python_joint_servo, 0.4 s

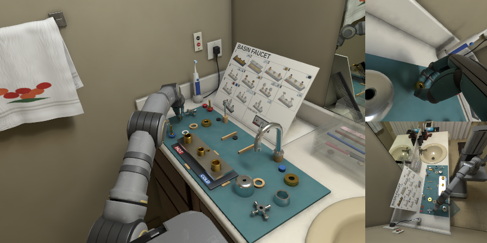R joints 44 56 11 51 -16 32 9, 585 -407 36, 6 -6 -100, 76 -64 9, 12, tips 12 26 105, 21 50 106, 5 50 105. Torso joints 450. Base. Camera -302 -14 630, 77 -35 -54, -47 -87 -11
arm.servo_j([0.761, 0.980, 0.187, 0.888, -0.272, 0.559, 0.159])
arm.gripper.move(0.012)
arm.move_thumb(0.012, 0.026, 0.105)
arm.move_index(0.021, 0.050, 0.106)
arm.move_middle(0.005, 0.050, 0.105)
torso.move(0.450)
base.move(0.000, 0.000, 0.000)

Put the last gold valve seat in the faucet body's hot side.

arm.servo_j([0.860, 0.509, 0.165, 1.536, -0.242, 0.376, 0.198])
arm.gripper.move(0.000)
arm.move_thumb(0.014, 0.040, 0.101)
arm.move_index(0.019, 0.042, 0.103)
arm.move_middle(0.005, 0.045, 0.103)
base.move(0.000, 0.000, 0.001)
